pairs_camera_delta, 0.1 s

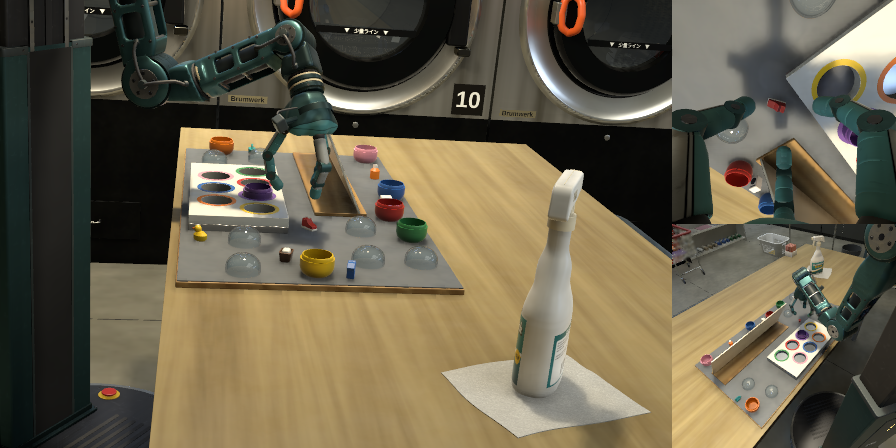R -57 -69 1703, -8 95 31, -51 -31 80, 67, tips 0 -42 152, 36 21 153, -37 21 152. Base. Camera 560, 8 -95 -31

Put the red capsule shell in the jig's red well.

position x=+54 y=-3 z=-1 rotation rx=-0.9 ry=+6.7 rz=+1.9 grip=+1 thumb thumb_x=+0 thumb_y=+0 thumb_z=+0 index index_x=+0 index_y=+1 index_z=+0 middle middle_x=+0 middle_y=+1 middle_z=+0 | base forward=+0 left=+0 turn_left=+0.0
